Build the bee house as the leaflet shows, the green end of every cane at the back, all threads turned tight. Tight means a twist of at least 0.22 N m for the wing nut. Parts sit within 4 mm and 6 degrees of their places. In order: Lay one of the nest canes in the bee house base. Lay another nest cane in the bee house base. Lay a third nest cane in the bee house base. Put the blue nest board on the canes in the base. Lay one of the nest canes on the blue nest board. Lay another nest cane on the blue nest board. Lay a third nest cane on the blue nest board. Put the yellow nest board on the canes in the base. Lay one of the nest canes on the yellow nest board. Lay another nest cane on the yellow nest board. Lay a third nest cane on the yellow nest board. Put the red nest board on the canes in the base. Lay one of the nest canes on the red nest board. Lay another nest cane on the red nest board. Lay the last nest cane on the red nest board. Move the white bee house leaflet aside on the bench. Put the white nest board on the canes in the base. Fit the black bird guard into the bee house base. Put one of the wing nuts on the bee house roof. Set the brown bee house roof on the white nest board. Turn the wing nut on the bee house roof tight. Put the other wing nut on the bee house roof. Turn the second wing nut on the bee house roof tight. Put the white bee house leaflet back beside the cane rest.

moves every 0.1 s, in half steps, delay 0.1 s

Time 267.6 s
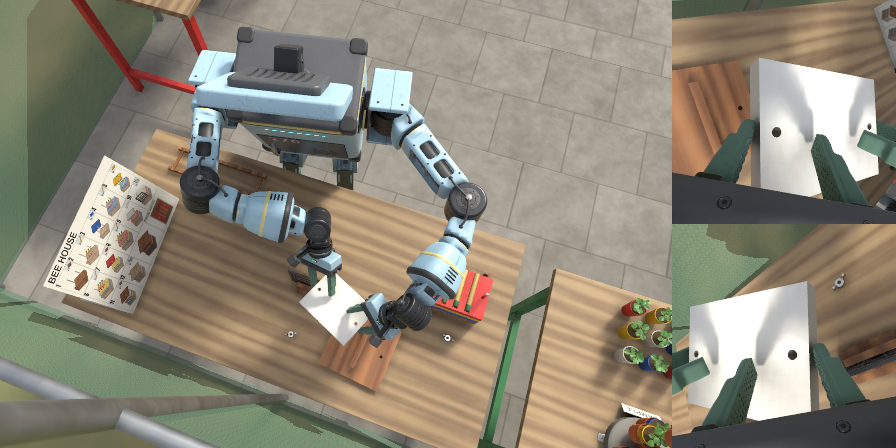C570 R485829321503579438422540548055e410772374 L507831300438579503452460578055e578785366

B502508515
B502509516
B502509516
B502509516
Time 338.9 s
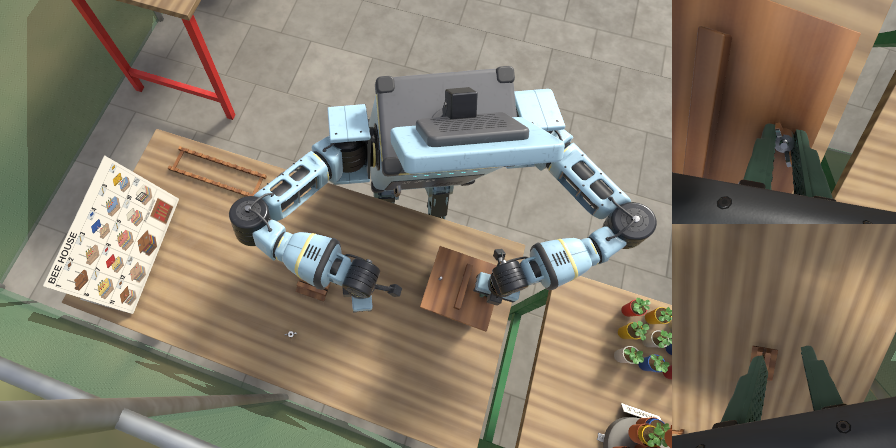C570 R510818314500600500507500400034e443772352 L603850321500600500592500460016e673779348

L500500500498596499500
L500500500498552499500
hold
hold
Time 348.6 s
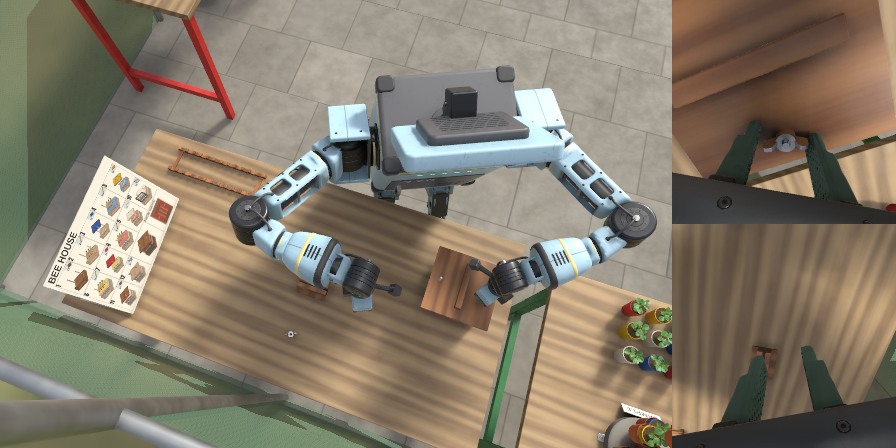C570 R510818314500600500507500400034e443771353 L603850321500600500568500574044e673778348

L501498498499388502500
L500498500501388503500
L500500500502388501500e500496500
L500500500502388501500
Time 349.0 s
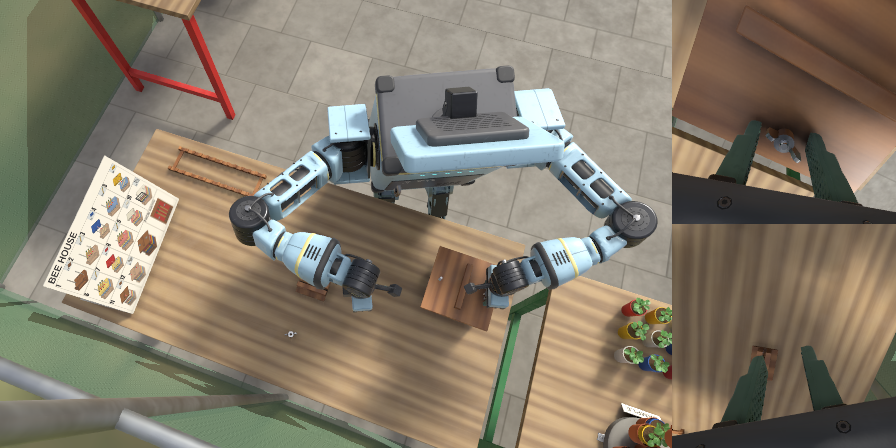C570 R510818314500600500507500400034e443771353 L603850321500600500489500599044e673777349

L498500499500390500500
L500500500500388500500e498494499
L500500500502388501500
L500500500502388501500
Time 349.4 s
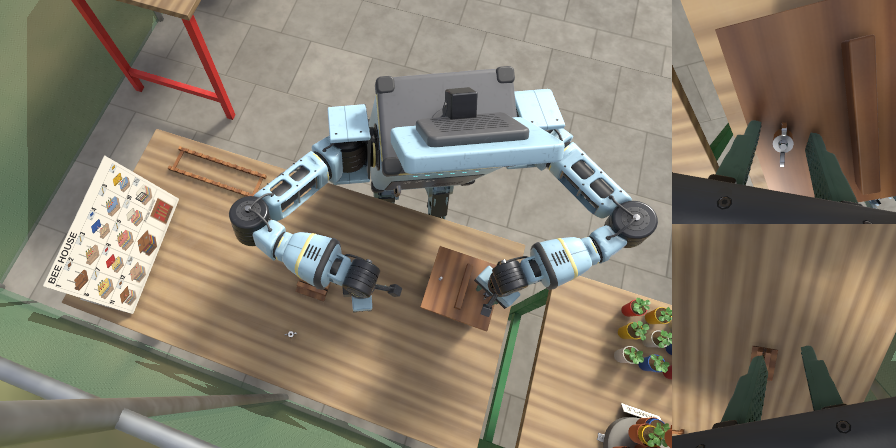C570 R510818314500600500507500400034e443772352 L603850321500600500424500565044e673776348

L500498500500388500500e496490500
L500500500500388500500
L500500500502388501500
L499502502502388501500
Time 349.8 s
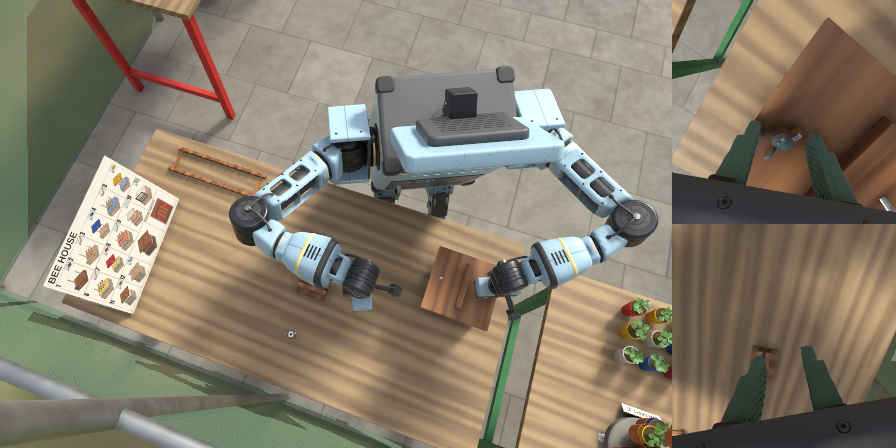C570 R510818314500600500507500400034e443771353 L603850320500600500401500486044e672775348

L500500500500388500500e500490500
L500500500500388500500
L500500500502388501500
L500496500502388501500e499492502
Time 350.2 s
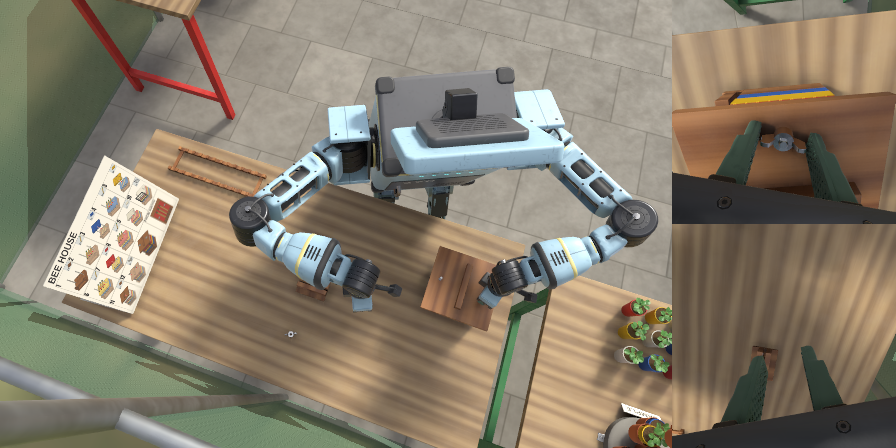C570 R510818314500600500507500400034e443772352 L603850321500600500455500411044e672774348

L500500500502394501500
L500500500500432500500
L500502500500474500500
hold
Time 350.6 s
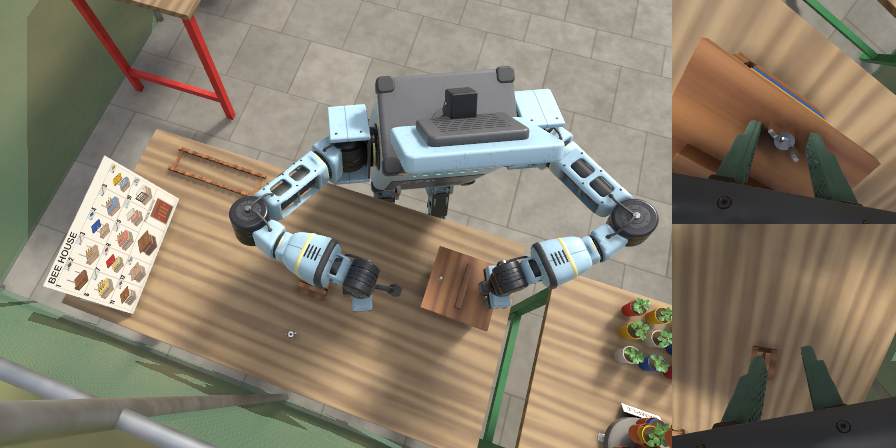C570 R510818314500600500507500400034e443772352 L603850321500600500505500400044e672773348

L500500500
L500500500500502500460
L500500500500502500460
L500500500500500500464
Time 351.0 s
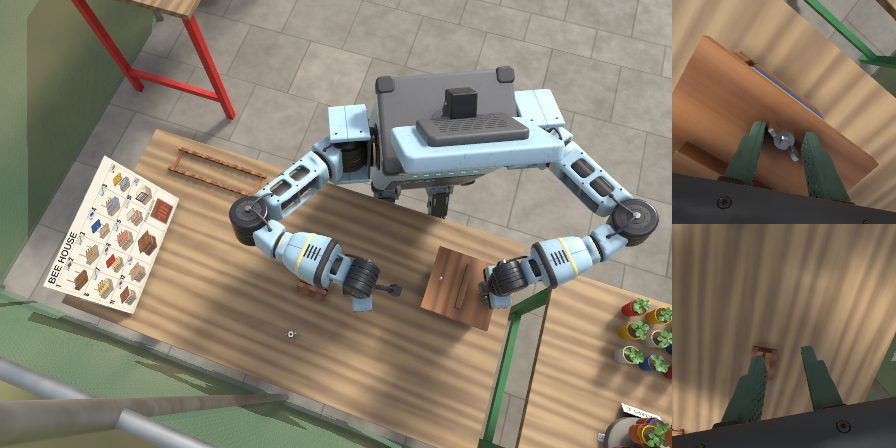C570 R510818314500600500507500400034e443772352 L603850320500600500505500400029e672773348

hold
L500500500500506500500
L500500500500544500500
L500500500498586499500e500500500
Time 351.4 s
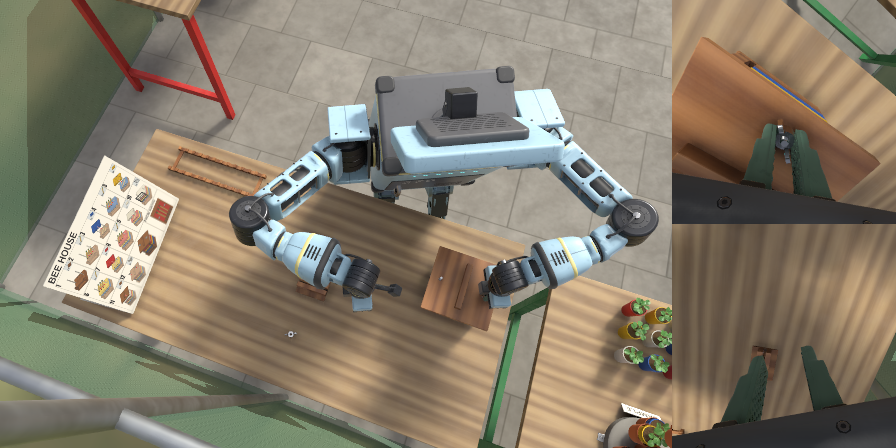C570 R510818314500600500507500400034e443772352 L603850321500600500491500400016e672774348

L501500498498606499500
L501500498498612499500
L501500498498612499500e500502500
L499500497498612499500
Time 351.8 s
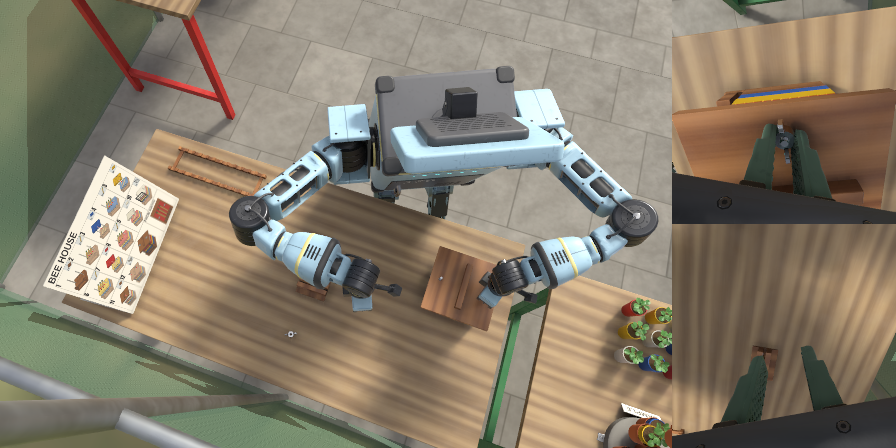C570 R510818314500600500507500400034e443772352 L603850321500600501427501431016e672775348

L500500496497612501500
L500500496497612501500
L499500495497612501500e500500500
L498500496497612501500
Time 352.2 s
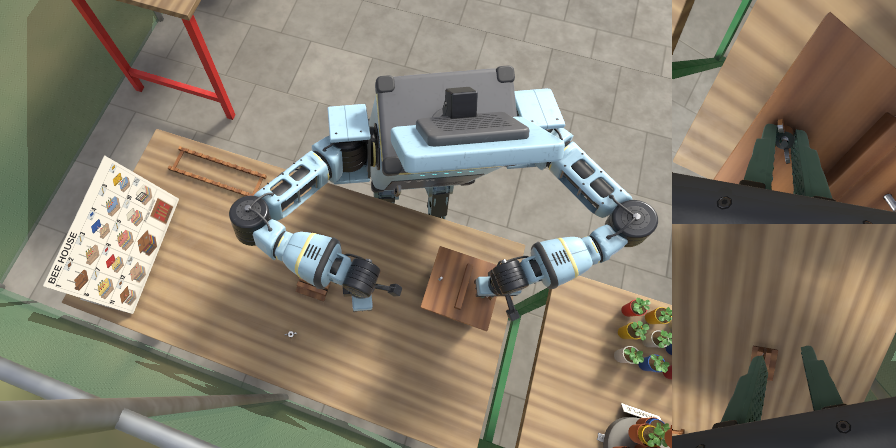C570 R510818314500600500507500400034e443771353 L603850321500600501400500509016e673776349

L498500496497612501500
L496500495497614501500
L496500495497614501500e500500500
L495500497497612501500
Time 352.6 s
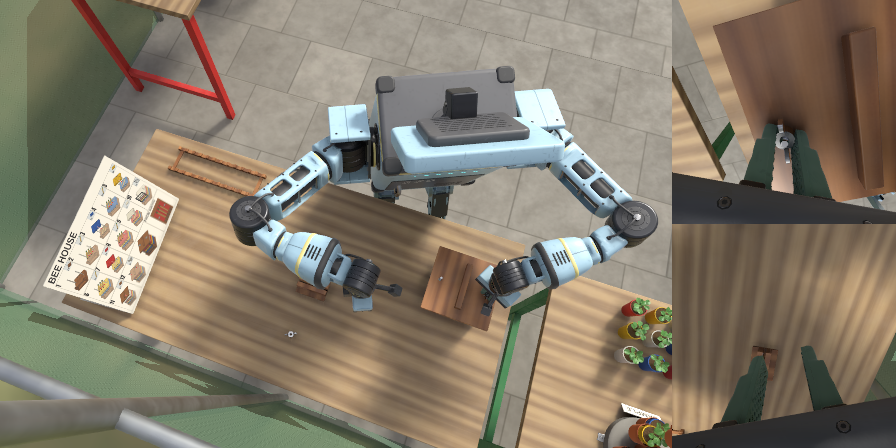C570 R510818314500600500507500400034e443772352 L603850321500600501442500582016e673777349

L495500497497612501500
L494500499499612502500
L494500499499612502500e498500499
L494500499499614502500
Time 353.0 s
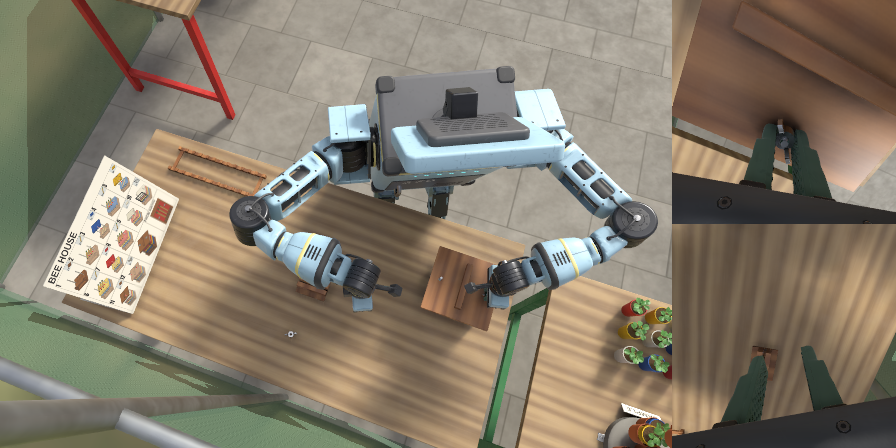C570 R510818314500600500507500400034e443772352 L604850321501600500533499594016e673777349

L495500501499614502500
L495500501499612502500
L495500501499612502500e498500499
L495500501499612502500
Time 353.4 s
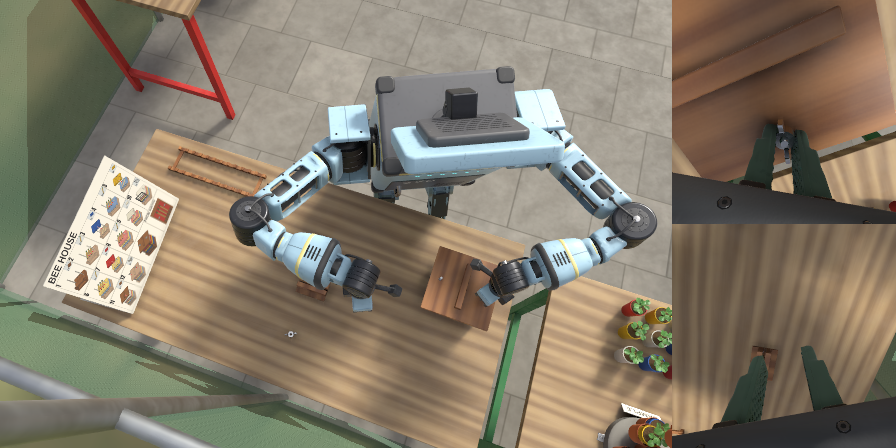C570 R510818314500600500507500400034e443772352 L603850320500600500589500546016e673778349

L496500502498612499500
L496500502498612499500e500502500
L498500503500612500500
L499500502500614500500
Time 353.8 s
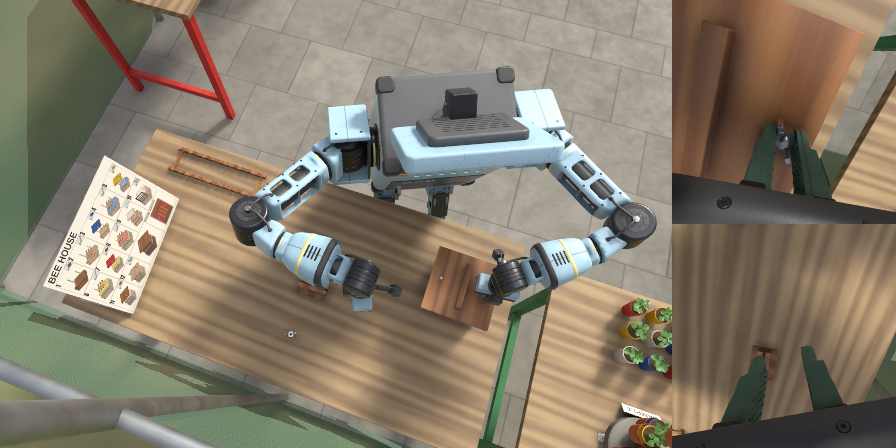C570 R510818314500600500507500400034e443771352 L603850320500600500593500464016e673778348

L499500502500612500500e500500500
L499500502500582500500
L500500500500538500500
hold
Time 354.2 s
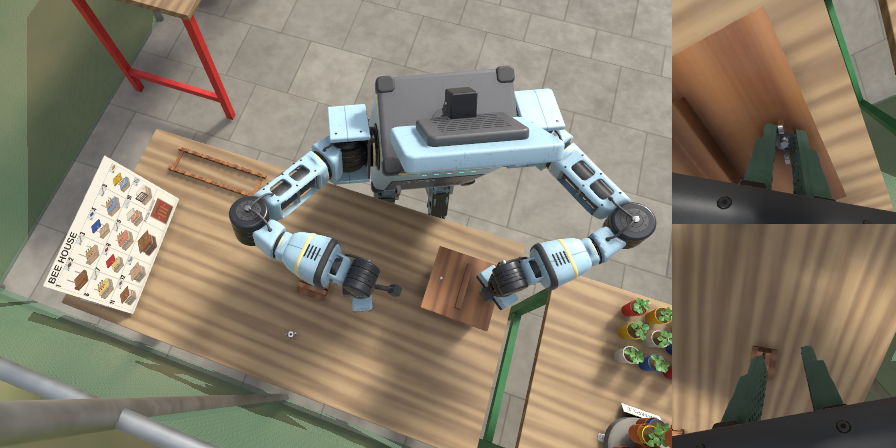C570 R510818314500600500507500400034e443771353 L603850321500600500548500412016e673779348

hold
L502500501500498500528
hold
L500500500
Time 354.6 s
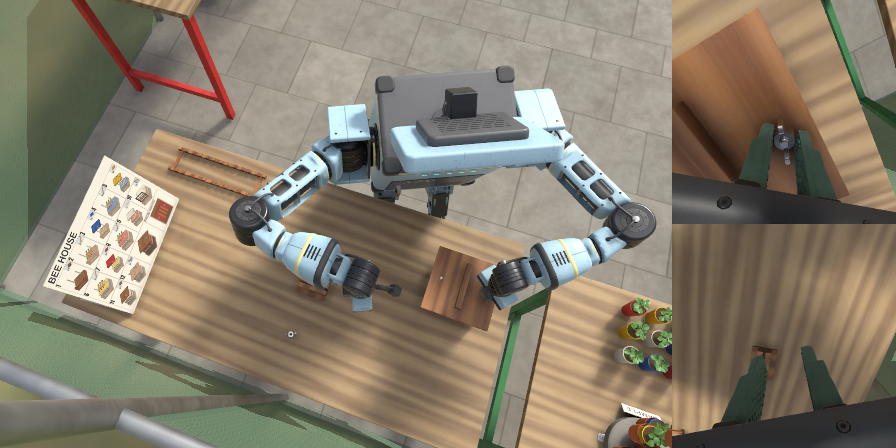C570 R510818314500600500507500400034e443771353 L603850321500600500548500412028e673779349

hold
L500500500500490500500
L500500500500450500500
L500500500500408500500
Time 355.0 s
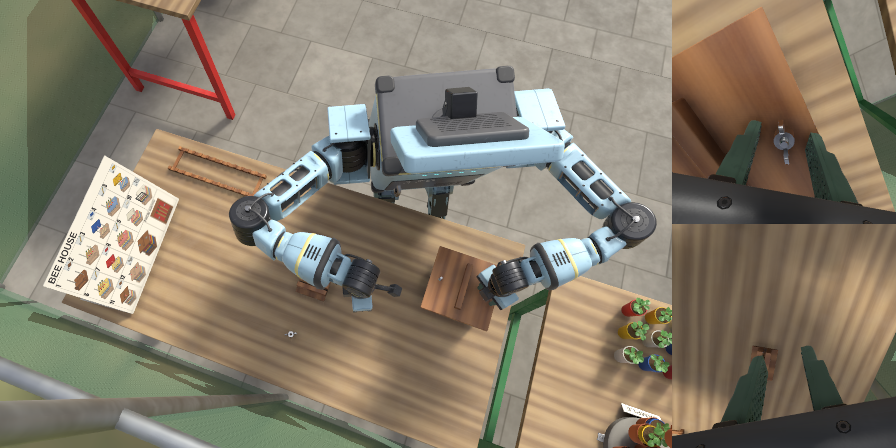C570 R510818314500600500507500400034e443771353 L603850321500600500555500417044e673779349

L500500500500390500500e498494499
L500500500502388501500
L499500502502388501500
L500500500500388500500e500494500
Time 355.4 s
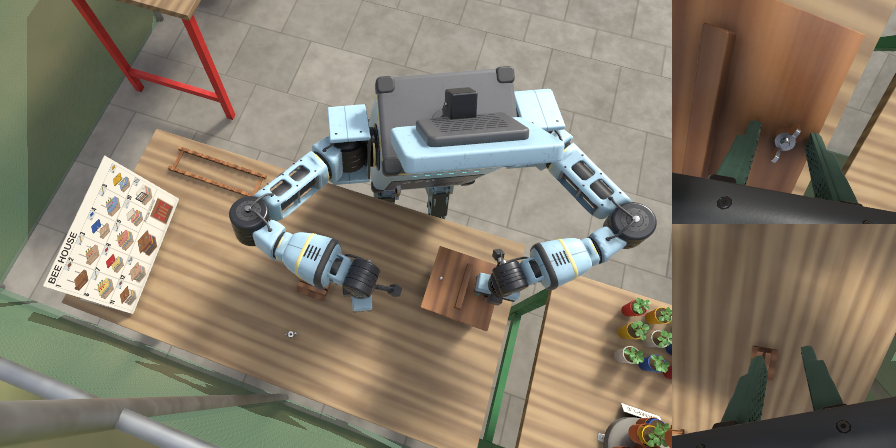C570 R510818314500600500507500400034e443772352 L603850321500600500599500484044e673779348

L500500500500388500500
L500498500502388501500
L500498500501388503500e499496502
L500500500500388500500
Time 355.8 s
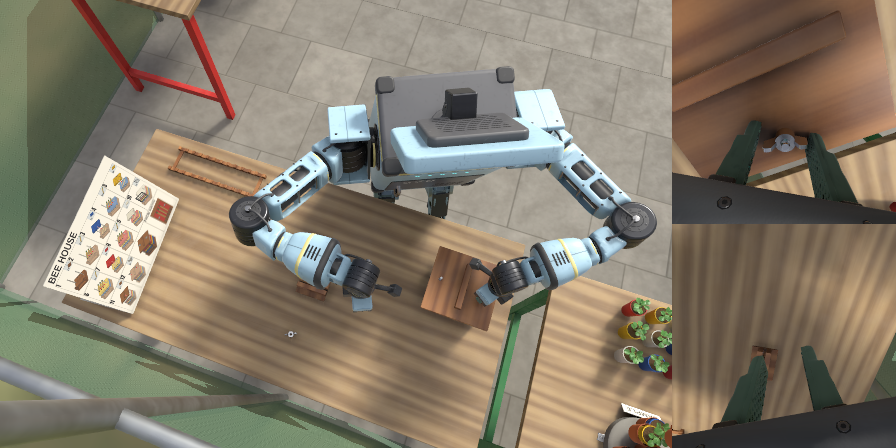C570 R510818314500600500507500400034e443772352 L603850321500600500577500564044e673778348

L500500500500390500500
L500502500502390501500e500496500
L501500498502388501500
L500498500500398500500
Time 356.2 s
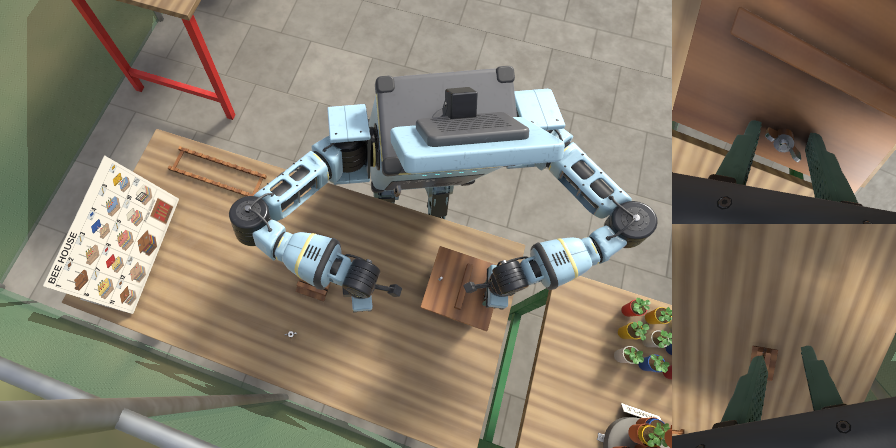C570 R510818314500600500507500400034e443771353 L603850321500600500503500600044e673777349

L499500502500440500500
L500500500500480500500
hold
hold
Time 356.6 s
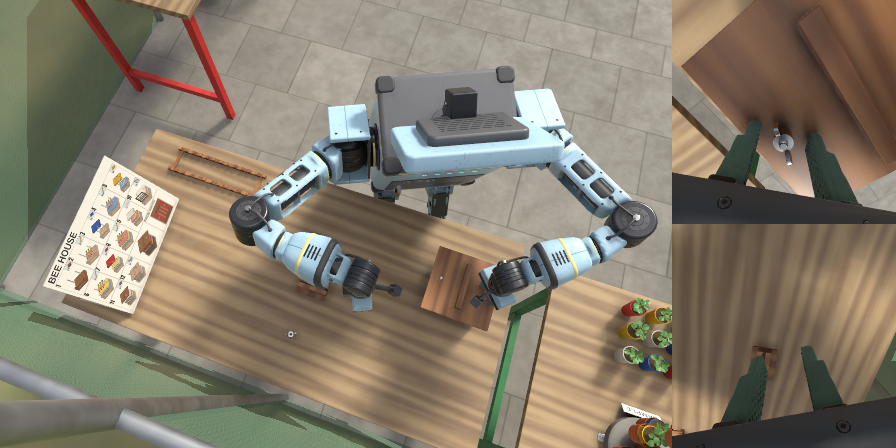C570 R510818314500600500507500400034e443771353 L603850321500600500466500594044e673777348

L500500500500502500460
L500500500500502500460
L500500500500500500461
hold
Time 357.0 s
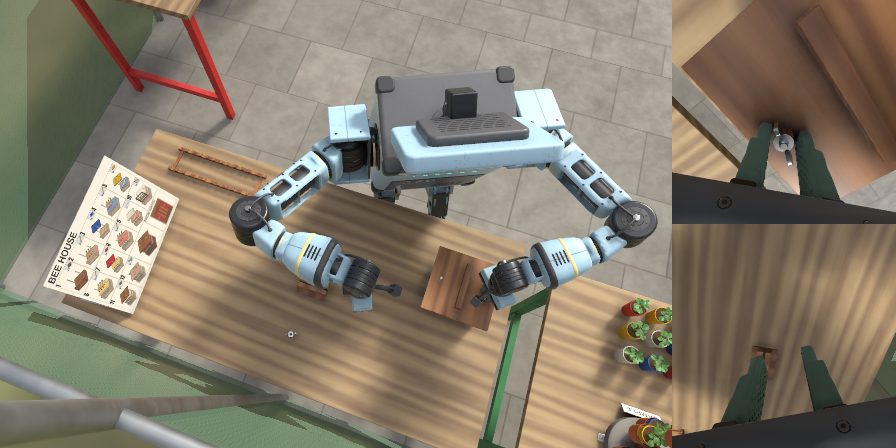C570 R510818314500600500507500400034e443771353 L603850321500600500466500594018e673777348

hold
hold
L500500500500508500500
L500500500500538500500
L500500500500566500500e502498501
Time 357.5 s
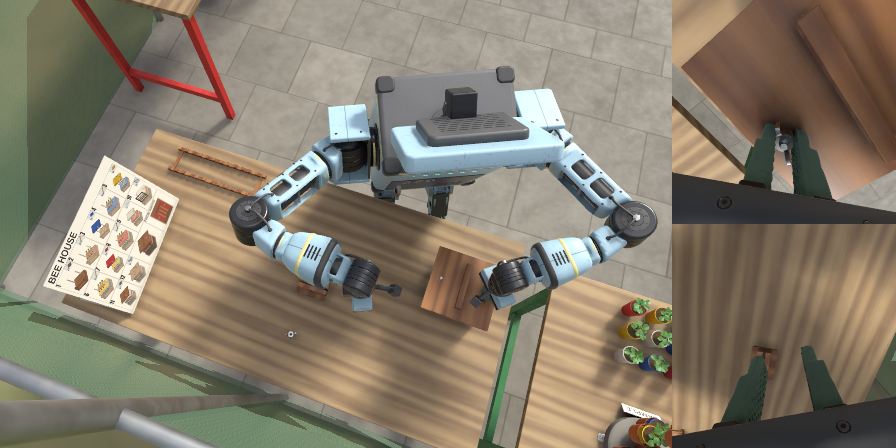C570 R510818314500600500507500400034e443771353 L603850321500600500472500596016e673777348

L500500500498578499500
L501500498498582499500
L501500498500582500500
L501498498500574500500e502498501
